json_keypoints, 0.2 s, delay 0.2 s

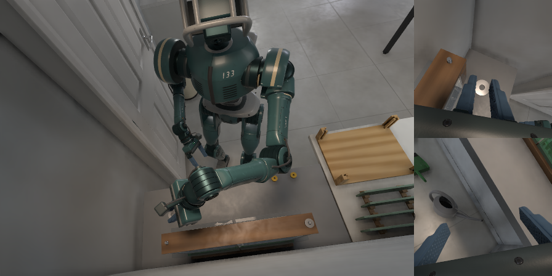R 292 -73 46, 42 60 -68, 83 5 56, 110. L 611 28 454, 38 -52 -77, -80 -60 1, 21. Base. Camera 636 255 1076, -41 -29 -87, -33 93 -16
{"right": {"points": [241.5, -144.8, 127.6, 238.7, -76.4, 9.6, 346.2, -70.0, 82.3]}, "left": {"points": [565.6, 90.4, 545.9, 594.8, 15.9, 454.1, 627.7, 40.8, 453.7]}, "base": [0.0, 0.0, 0.000]}

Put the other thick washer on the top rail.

{"right": {"points": [241.8, -144.8, 127.9, 238.9, -76.3, 9.8, 346.5, -69.9, 82.5]}, "left": {"points": [613.4, 104.7, 548.6, 649.2, 34.7, 456.8, 672.5, 53.0, 456.7]}}
